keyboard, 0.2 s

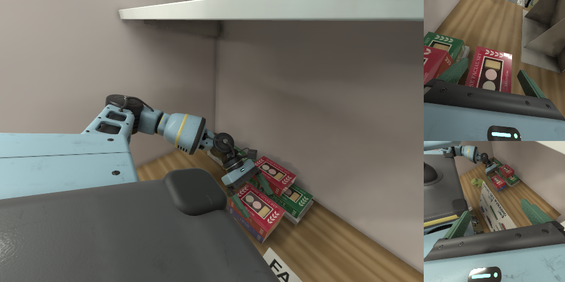R 256 69 -208, -21 58 79, 96 -1 26, 110. L 142 455 296, 53 57 -62, -75 -1 -66, 110. Base. Head 59 37. Camera 559, 0 60 80, 100 0 0

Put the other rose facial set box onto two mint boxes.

L> f19 s1
